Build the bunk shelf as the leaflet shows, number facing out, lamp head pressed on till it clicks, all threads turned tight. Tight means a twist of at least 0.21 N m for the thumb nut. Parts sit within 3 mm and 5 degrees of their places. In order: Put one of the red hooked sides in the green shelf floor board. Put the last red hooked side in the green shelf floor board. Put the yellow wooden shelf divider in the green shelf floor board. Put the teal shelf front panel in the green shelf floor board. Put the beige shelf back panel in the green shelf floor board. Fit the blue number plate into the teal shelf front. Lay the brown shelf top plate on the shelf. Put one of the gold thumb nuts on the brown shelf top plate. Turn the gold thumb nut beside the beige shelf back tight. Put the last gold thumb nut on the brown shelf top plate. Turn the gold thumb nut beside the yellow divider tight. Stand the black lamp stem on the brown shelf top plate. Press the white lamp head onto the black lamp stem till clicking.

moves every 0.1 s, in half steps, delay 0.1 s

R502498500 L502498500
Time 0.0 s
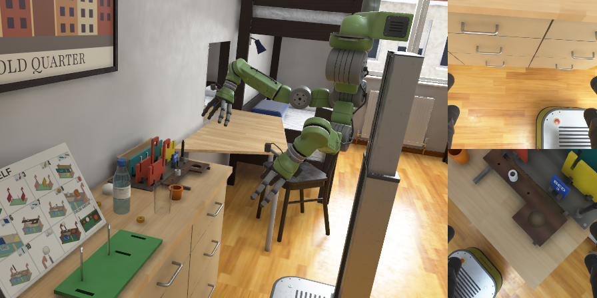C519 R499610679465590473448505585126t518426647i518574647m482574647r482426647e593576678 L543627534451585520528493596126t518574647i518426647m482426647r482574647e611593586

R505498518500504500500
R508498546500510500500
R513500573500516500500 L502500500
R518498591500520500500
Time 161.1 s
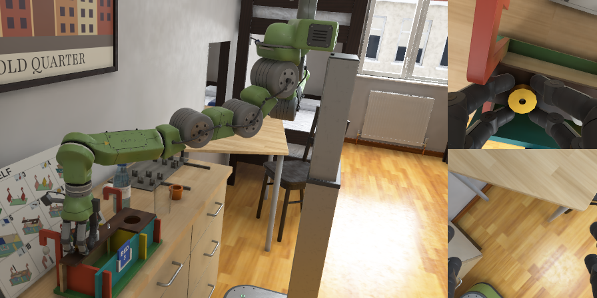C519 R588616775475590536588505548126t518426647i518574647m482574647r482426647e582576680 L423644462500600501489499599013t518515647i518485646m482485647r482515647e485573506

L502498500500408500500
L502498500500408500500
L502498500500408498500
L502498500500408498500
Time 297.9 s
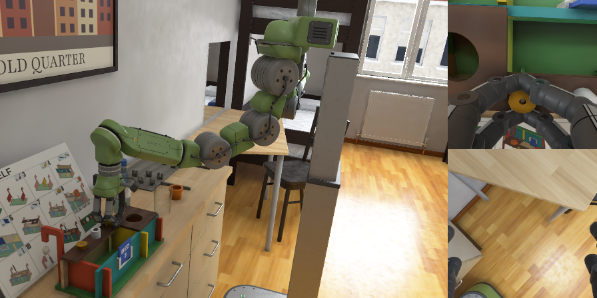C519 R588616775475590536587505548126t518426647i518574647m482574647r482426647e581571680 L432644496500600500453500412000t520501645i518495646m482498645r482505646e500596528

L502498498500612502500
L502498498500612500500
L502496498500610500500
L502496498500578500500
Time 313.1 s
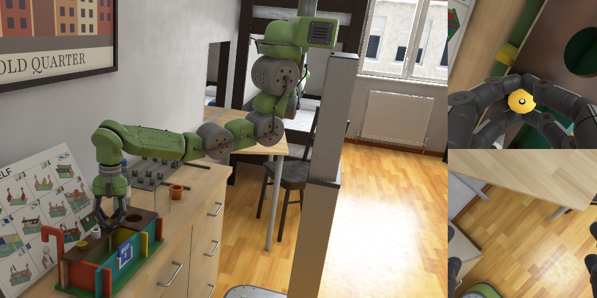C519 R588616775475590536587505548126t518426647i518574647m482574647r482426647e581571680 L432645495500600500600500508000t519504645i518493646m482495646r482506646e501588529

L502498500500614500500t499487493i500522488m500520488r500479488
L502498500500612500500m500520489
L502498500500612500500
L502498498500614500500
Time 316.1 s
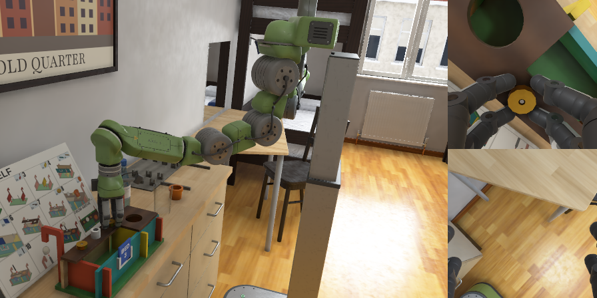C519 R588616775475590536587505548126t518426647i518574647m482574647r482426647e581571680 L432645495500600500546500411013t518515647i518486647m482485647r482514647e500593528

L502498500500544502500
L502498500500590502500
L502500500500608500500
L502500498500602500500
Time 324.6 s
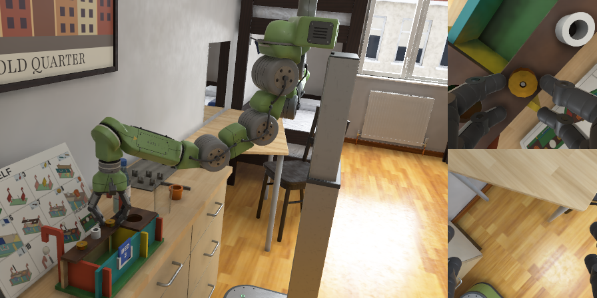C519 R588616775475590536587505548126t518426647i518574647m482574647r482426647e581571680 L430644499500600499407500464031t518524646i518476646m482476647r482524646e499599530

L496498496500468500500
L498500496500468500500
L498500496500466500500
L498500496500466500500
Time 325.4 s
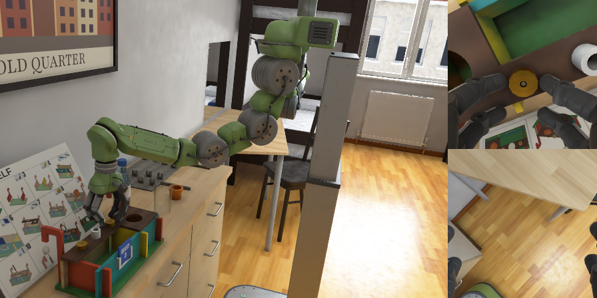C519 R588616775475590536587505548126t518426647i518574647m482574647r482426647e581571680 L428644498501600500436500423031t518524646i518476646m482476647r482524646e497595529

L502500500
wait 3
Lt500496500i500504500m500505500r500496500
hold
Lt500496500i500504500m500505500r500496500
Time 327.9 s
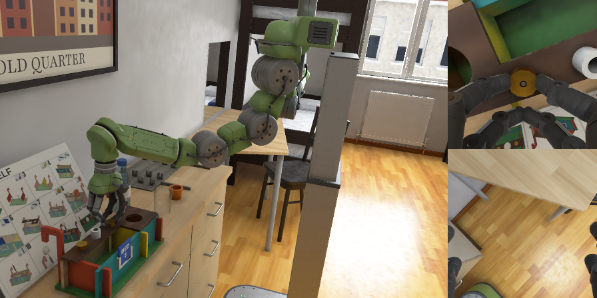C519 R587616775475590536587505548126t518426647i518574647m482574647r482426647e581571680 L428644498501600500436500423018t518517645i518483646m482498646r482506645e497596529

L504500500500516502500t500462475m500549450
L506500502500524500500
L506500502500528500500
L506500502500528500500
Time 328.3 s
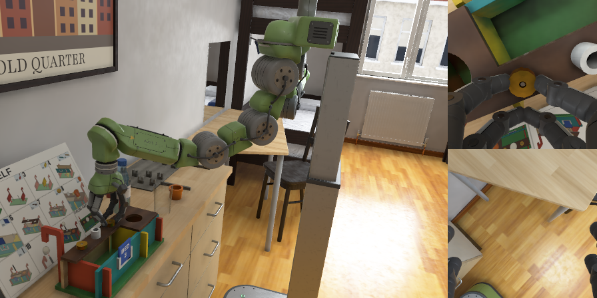C519 R588616775475590536588505548126t518426647i518574647m482574647r482426647e581571680 L429644499500600500427500432018t518517645i518483646m482498646r482506645e498596529

L506500502500528500500
L506500502500526500500
L506500502500526500500
L506500502500528500500
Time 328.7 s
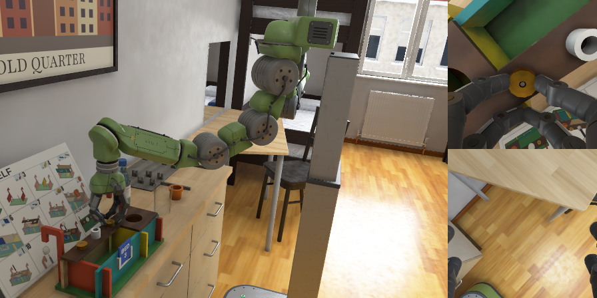C519 R588616775475590536587505548126t518426647i518574647m482574647r482426647e581571680 L429644499500600500415500448018t518517645i518483646m482498646r482506645e498597529

L506500502500528500500
L506500500500528500500
L506500500500528500500
L506500500500520500500
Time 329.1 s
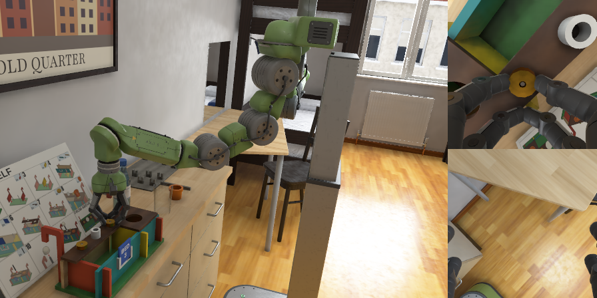C519 R588616775475590536587505548126t518426647i518574647m482574647r482426647e581571680 L430645500501600500407500464018t518517645i518483646m482498646r482506645e499598530

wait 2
Lt500470484i500543472m500541466r500459468
Lt500489496i500517494m500517491r500483492
Lt500501500i500500501m500500501r500500501
Lt500501500i500499500m500499500r500501500
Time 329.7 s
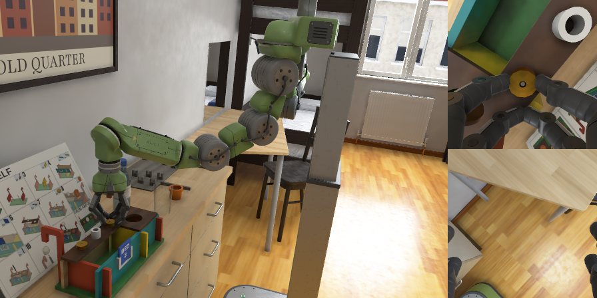C519 R588616775475590536587505548126t518426647i518574647m482574647r482426647e581571680 L431644500501600500404501473020t519518646i518482646m482497646r482507646e499598530

Lt500501500i500499500m500499499r500501499
Lt500501500i500498500m500499499r500501499
Lt500505500i500495500m500494500r500506500
Lt500509500i500492500m500487500r500514500
Lt500507500i500495500m500483500
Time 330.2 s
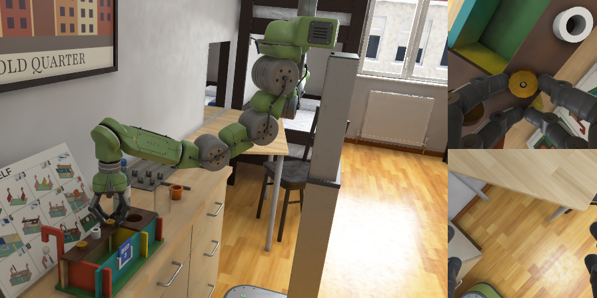C519 R587616775475590536587505548126t518426647i518574647m482574647r482426647e581571680 L431645500501600500404501473029t519523646i518478647m482492647r482512646e499598530

Lt500502500i500499500
Lt500498500i500502500m500492500r500504500
Lt500496500
hold
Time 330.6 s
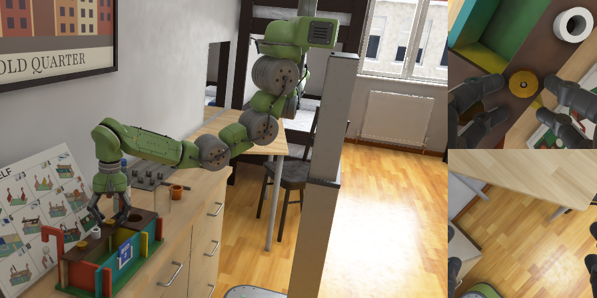C519 R588616775475590536587505548126t518426647i518574647m482574647r482426647e581571680 L431645500501600500404501473036t519528646i518475647m482478646r482523646e499598530

hold
Lr500501500
hold
L500496498500484502500t500500501
L496496498500468502500
L496496498500462500500
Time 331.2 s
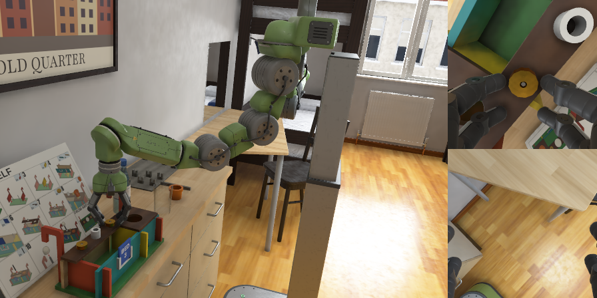C519 R588616775475590536587505548126t518426647i518574647m482574647r482426647e581571680 L430644500500600499406500465032t519525646i518476646m482476647r482524646e499598530

L496498496500460500500
L496500496500460500500
L496500494500460500500
L496498494500460500500
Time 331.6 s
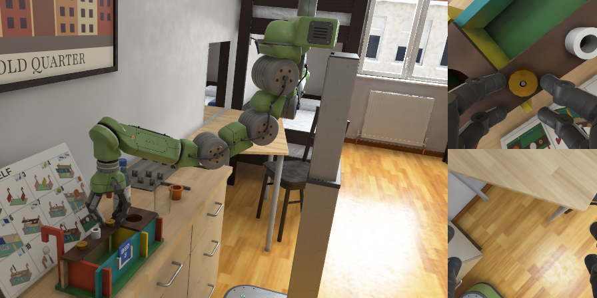C519 R588616775475590536588505548126t518426647i518574647m482574647r482426647e581571680 L429644499500600500418500443032t519525647i518476646m482476647r482524646e498597529

L498498496500462500500
L498498496500462500500e498500498
L498500494500460502500
L498498492500460502500
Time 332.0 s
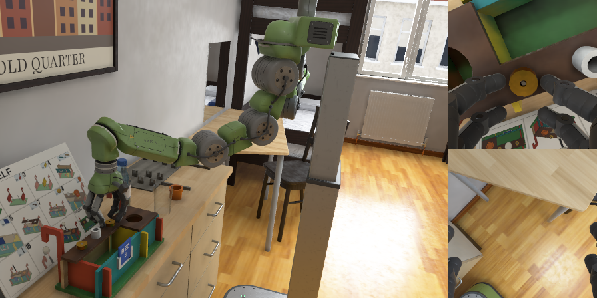C519 R588616775475590536588505548126t518426647i518574647m482574647r482426647e581572680 L428644498501600500441500419032t519525647i518476646m482476647r482524646e497596529

L498498494500464500500
L500500496500478500500
L500500498500492500500
hold
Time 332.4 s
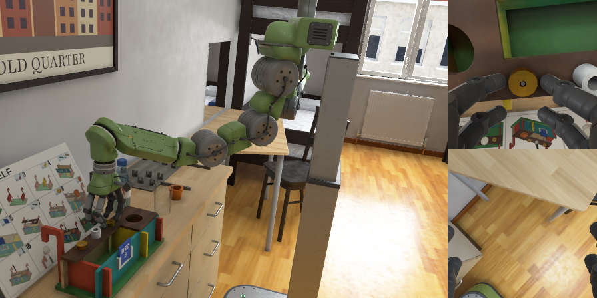C519 R588616775475590536587505548126t518426647i518574647m482574647r482426647e581572680 L428644497500600500459500409032t519525647i518476646m482476647r482524646e497595528

hold
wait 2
Lt500494500i500505500m500505500r500496500
hold
Lt500494500i500505500m500505500r500496500
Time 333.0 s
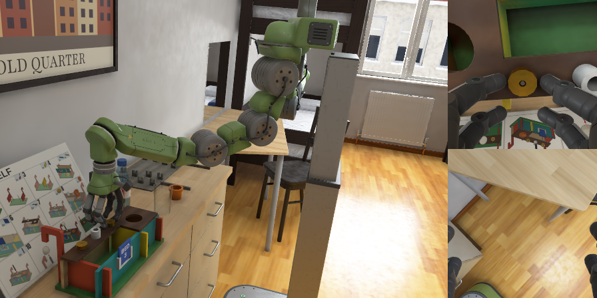C519 R588616775475590536587505548126t518426647i518574647m482574647r482426647e581572680 L428644497500600500460500408030t519523647i518477647m482477647r482524646e497594528

Li500505500m500505500r500496500
Lt500500499i500500499m500505500r500496500
Li500500499m500505500r500496500
Lm500505500r500496500
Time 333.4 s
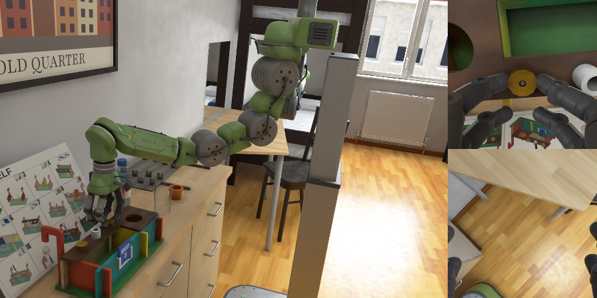C519 R588616775475590536587505548126t518426647i518574647m482574647r482426647e581572680 L428644497500600500460500408024t519520647i518480647m482484647r482518646e497594528

Lm500505500r500496500
Li500499500m500505500r500496500
Lm500505500r500496500
Lm500505500r500496500
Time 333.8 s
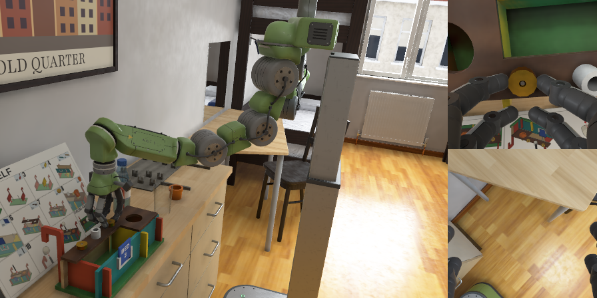C519 R588616775475590536587505548126t518426647i518574647m482574647r482426647e581572680 L428644497500600500460500408025t519520646i518479646m482489647r482514646e497595528

Lm500505500r500496500
Lt500501500m500504500r500496500
Lr500495500
Lr500495500
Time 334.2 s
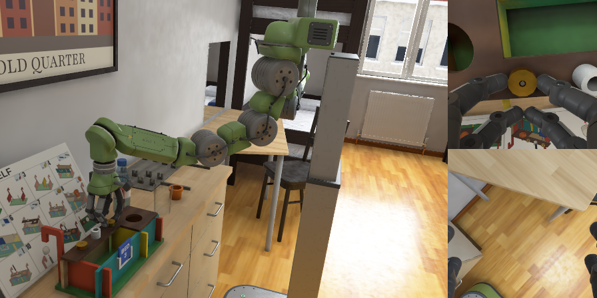C519 R588616775475590536587505548126t518426647i518574647m482574647r482426647e581572680 L428644497500600500460500408026t519520646i518479646m482495647r482510646e497594528

Lt500499500i500501500m500503499r500498499
Lt500483494i500524491m500525486r500477487
Lt500498500i500502500m500502499r500496499
Lt500493498i500510497m500513494r500488495
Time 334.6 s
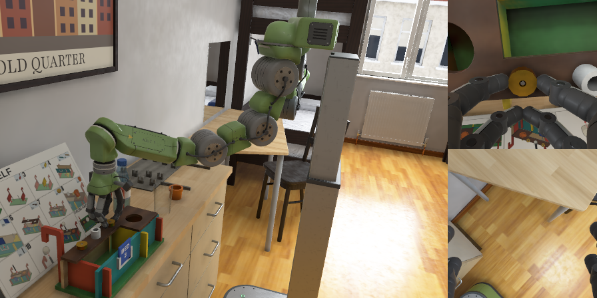C519 R588616775475590536588505548126t518426647i518574647m482574647r482426647e581572680 L428644497500600500460500408020t519518646i518482646m482496647r482506646e497595528

Lt500477489i500532483m500533476r500467478
Lt500463478i500549465m500548455r500452457
Lt500461474i500551460m500550449r500450451
L502498500500506500500i500551460
L504500502500516500500
L504500504500524500500
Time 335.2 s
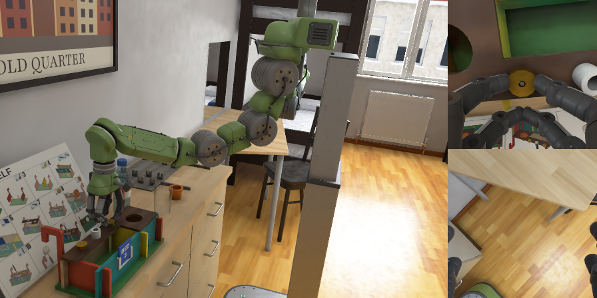C519 R587616775475590536587505548126t518426647i518574647m482574647r482426647e581572680 L428644497500600500455500411018t519516645i518482645m482497646r482506646e497595528

L506500504500528500500
L506500504500528500500
L506500502500528500500
L506500502500528500500
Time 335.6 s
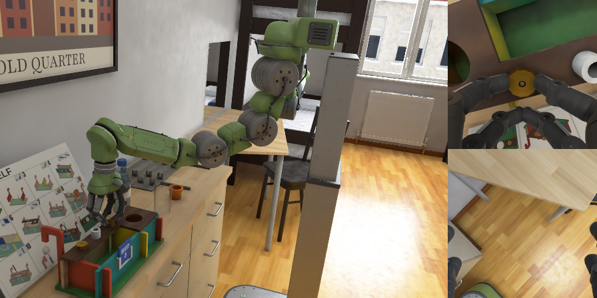C519 R587616775475590536588505548126t518426647i518574647m482574647r482426647e581572680 L428644498500600500438500422018t519516645i518482645m482497646r482506646e497596529

L506500502500528500500
L506500502500528500500
L506500502500528500500
L506500502500528500500
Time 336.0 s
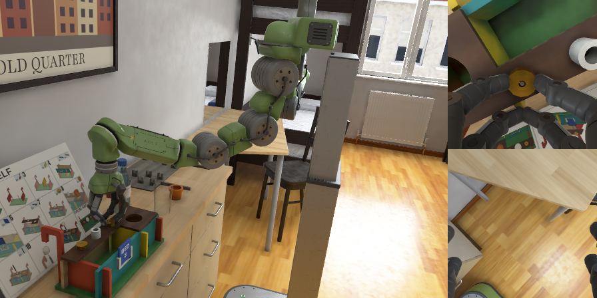C519 R588616775475590536588505548126t518426647i518574647m482574647r482426647e581572680 L429644499500600499425500434018t519516645i518482645m482497646r482506646e498596529

L506500502500528500500
L506500500500522500500
hold
hold
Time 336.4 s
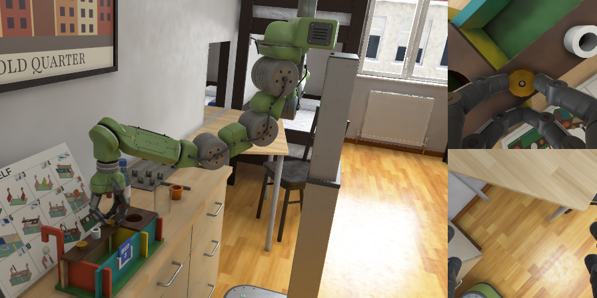C519 R588616775475590536588505548126t518426647i518574647m482574647r482426647e581572680 L429644499500600499415500448018t520516645i518482645m482497646r482506646e498597530

Lt499470483i500543473m500542465r500458467
Lt500489496i500517494m500517491r500483492
Lt500501500i500500501m500500501r500500501
Lt500501500i500499500m500499500r500501500
Lt500501500i500499500m500499499r500501499
Lt500501500i500498500m500499499r500501499
Lt500505500i500495500m500494499r500506499
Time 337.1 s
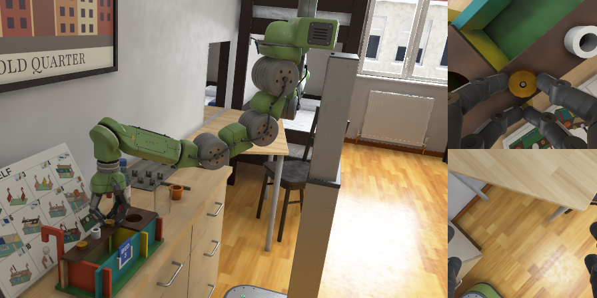C519 R588616775475590536587505548126t518426647i518574647m482574647r482426647e581572680 L430644499500600499415500448024t520520646i518480646m482494647r482508647e498597530

Lt499509500i500491500m500487500r500514500
Li500494500m500483500r500514500
L502498500t499502501i500498501
Lt499498500i500502500
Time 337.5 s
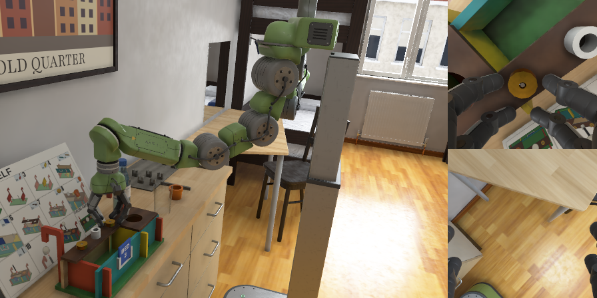C519 R588616775475590536587505548126t518426647i518574647m482574647r482426647e581572680 L430645499500600499415500448039t519528646i518473646m482481646r482521646e499598530

Lt500496500i500504500
Lt500497500i500503500
hold
hold
L500498498500488500500
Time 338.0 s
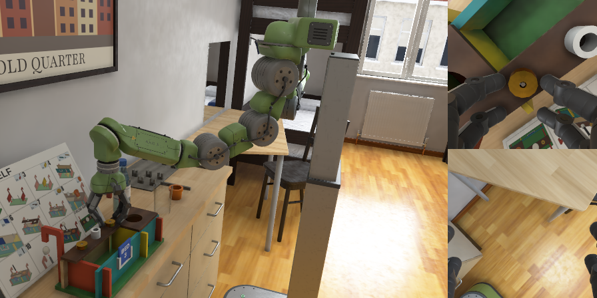C519 R588616775475590536587505548126t518426647i518574647m482574647r482426647e581572680 L430645499500600499415500448032t519524646i518476647m482476646r482523646e499598530

L498496498500476500500
L498496496500470500500
L498498496500470500500
L498500496500470500500
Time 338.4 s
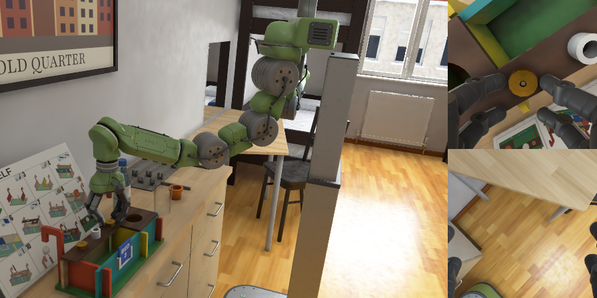C519 R588616775475590536587505548126t518426647i518574647m482574647r482426647e581572680 L429644499501600499425500434032t519524646i518476647m482476646r482523646e498596529

L498498496500472500500
L500498496500482500500
hold
hold
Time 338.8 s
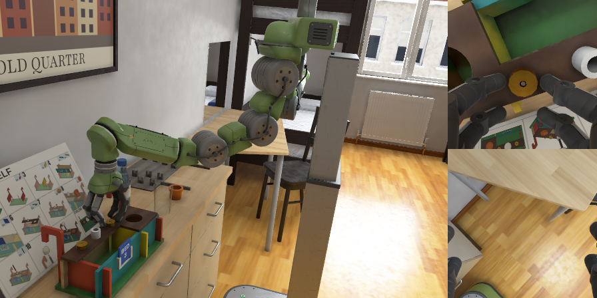C519 R588616775475590536587505548126t518426647i518574647m482574647r482426647e581572680 L428644498501600499436500423032t519524646i518476647m482476646r482523646e497595529

Lt500498500i500503500m500502500r500498500
Lt500496500i500505500m500504500r500496500
Lt500496500i500505500m500504500
Lt500496500i500505500m500504500r500496500
Lt500501500i500501500m500504500r500496500
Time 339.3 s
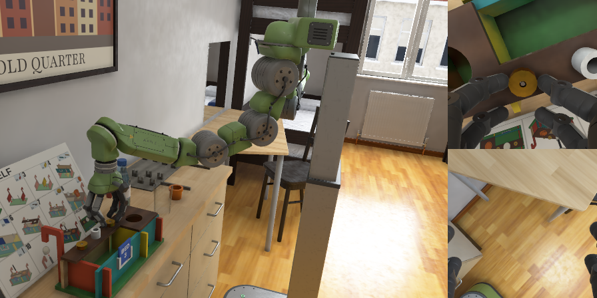C519 R588616775475590536587505548126t518426647i518574647m482574647r482426647e581572680 L428644498501600499436500423025t519521646i518480647m482479646r482520646e497595529

Lm500504500
Lm500504500r500496500
Lm500504500r500496500
Lm500504500
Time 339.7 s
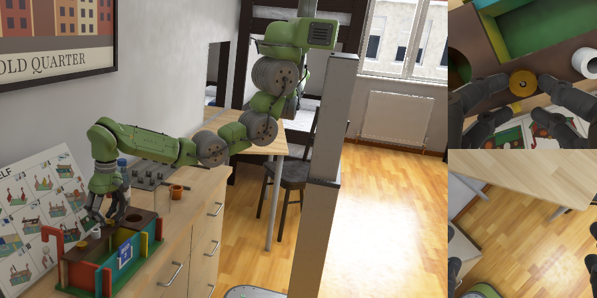C519 R588616775475590536587505548126t518426647i518574647m482574647r482426647e581572680 L428644498501600499436500423026t519522646i518480647m482484646r482516646e497595529

Lm500504500r500496500
Lm500504500r500496500
Lm500505500r500496500
Lm500505500r500496500
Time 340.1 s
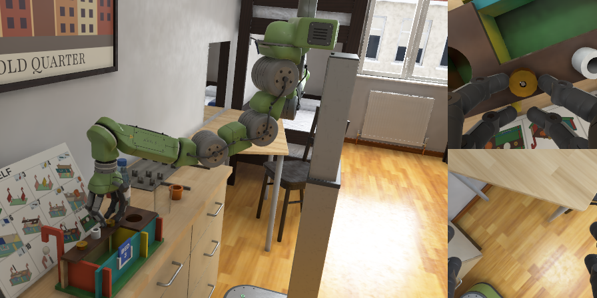C519 R588616775475590536587505548126t518426647i518574647m482574647r482426647e581572680 L428644498501600499436500423026t519522646i518480647m482488646r482511646e497595529

Lm500505500r500496500
Lm500505500r500496500
Lr500496500
Lt500493498i500512496m500510495r500490496
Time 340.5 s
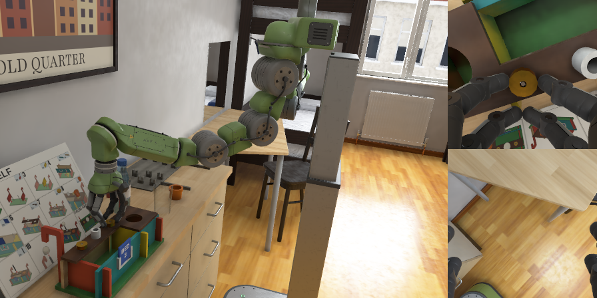C519 R588616775475590536587505548126t518426647i518574647m482574647r482426647e581572680 L428644498501600499436500423026t519522646i518480647m482494647r482508647e497595529

Lt500479491i500531485m500528482r500473483
L500500500t500478491i500532484m500529480r500471481
L502500500500510502500t500481492i500529486m500526483r500474484
L504502502500522502500t500478490i500533483m500530480r500471481
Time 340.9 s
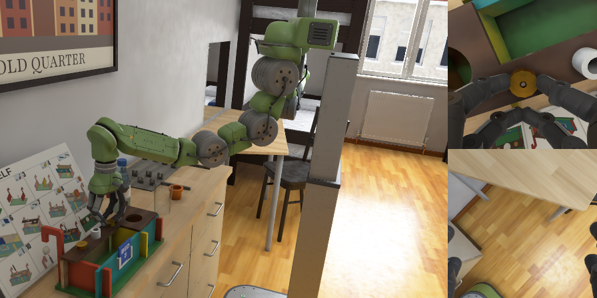C519 R588616775475590536587505548126t518426647i518574647m482574647r482426647e581572680 L428644498501600499436500423021t519519646i518482646m482496645r482505645e497595529

L504502502500528500500t500475488i500538478m500534475r500466476
L504502502502528498500
L504502502502528500500t499471485i500542474m500539470r500462471
L504502500500528500500t499467481i500546468m500542464r500458464
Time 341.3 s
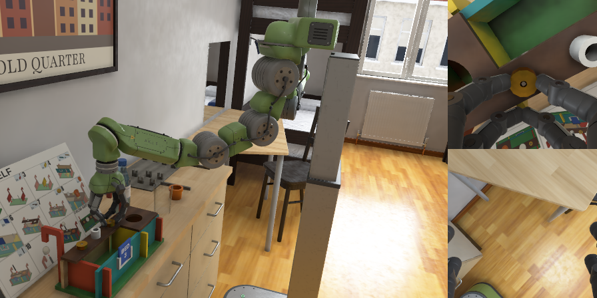C519 R588616775475590536587505548126t518426647i518574647m482574647r482426647e581572680 L429644499501600500422500438019t519518645i518483646m482496645r482505645e498596529

L506500500500528500500t499465478i500550462m500545458r500455458
L506500500500528500500t499463476i500552458m500547454r500452454
L506500500500528500500
L506500500500528500500r500453455
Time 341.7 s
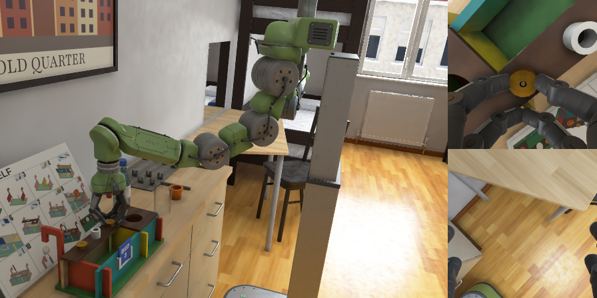C519 R588616775475590536588505548126t518426647i518574647m482574647r482426647e581572680 L430645500500600499410500456018t519517645i518483646m482496645r482505645e499598530

L506500500500528500500
L506500500500528500500
hold
L502500498502508500500
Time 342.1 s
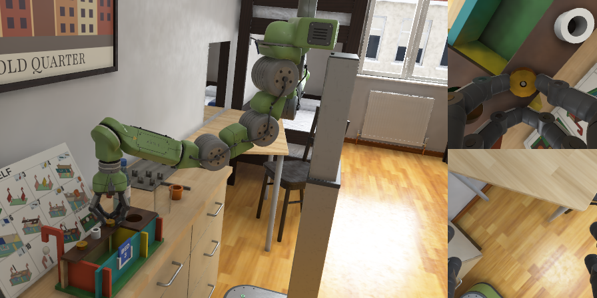C519 R588616775475590536588505548126t518426647i518574647m482574647r482426647e581572680 L431645500500600499404500471018t520518645i518483645m482496645r482505645e499598530

L502500498
hold
Lt499471484i501543472m500540468r500461469
Lt500489496i500517494m500516492r500484492
Lt500501500i500500501m500500501r500500501
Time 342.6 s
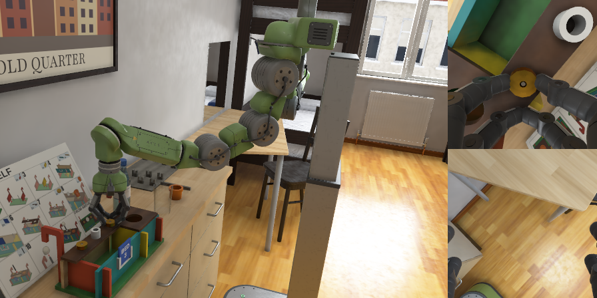C519 R588616775475590536587505548126t518426647i518574647m482574647r482426647e581572680 L431645500501600500404501472019t520518645i518483646m482496645r482505645e499598530

Lt500501500i500499500m500499500r500501500
Lt499501500i500499500m500499499r500501499
Lt500501500i500499500m500499499r500501499
Lt499505500i500495500m500494500r500506500
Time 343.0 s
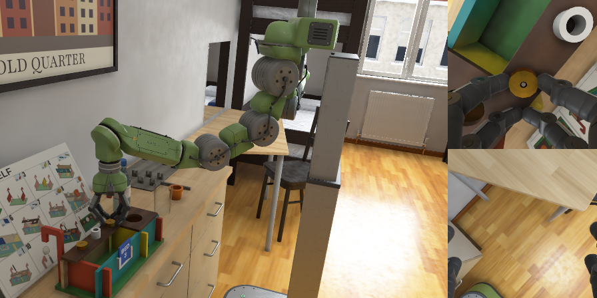C519 R588616775475590536587505548126t518426647i518574647m482574647r482426647e581572680 L431645500501600500404501473024t520521645i518480647m482493646r482508645e499598530

Lt499509501i500493500m500487501r500513501
Lt499507501i500495500m500485501r500514501
Lt499502501i500499500m500488501
Lt500498500m500493500r500506500
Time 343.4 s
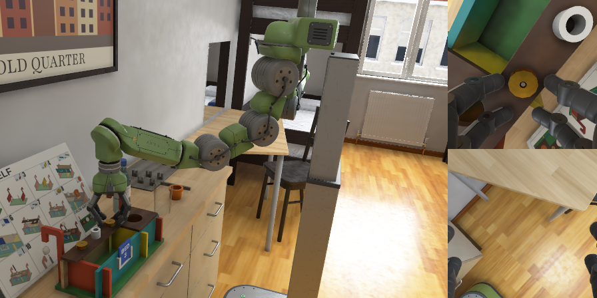C519 R588616775475590536587505548126t518426647i518574647m482574647r482426647e581572680 L431645500501600500404501473037t519528646i518475647m482479647r482521646e499598530

Lt500496500
hold
hold
hold
L502480500498496502500t500503500i500497500m500496500r500504500
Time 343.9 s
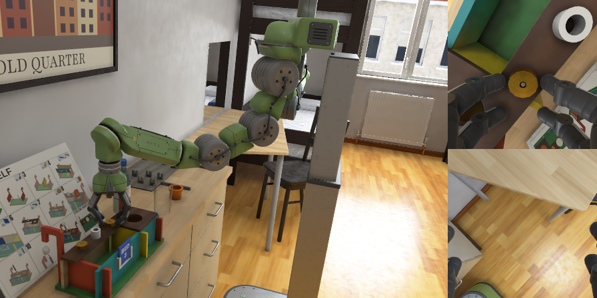C519 R588616775475590536588505548126t518426647i518574647m482574647r482426647e581572680 L431645500501600500404501473033t519524646i518476647m482476646r482524646e499598530

L500464502498490502500t500509500i500491500m500491500r500509500
L498466504496480504500t500514500i500486500m500486500r500514500
Re500498500 L498476508494470506500t500517500i500483500m500483500r500517500e502502510
L496482510494464506500t500514500i500485500m500485500r500515500
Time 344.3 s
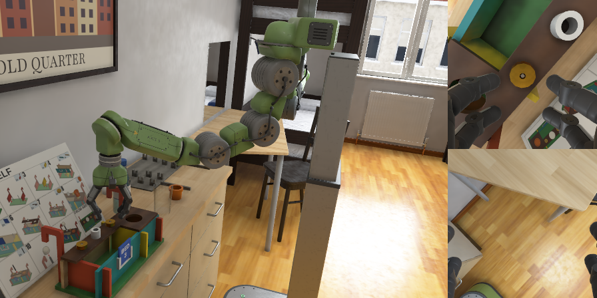C519 R588616775475590536588505548126t518426647i518574647m482574647r482426647e581572680 L430639500498600497407497463054t519535646i518466647m482466647r482534647e500597531

L494484510494462508500m500490500r500510500
L496486510494462508500
L496486510494464510500
L496484508494464510500
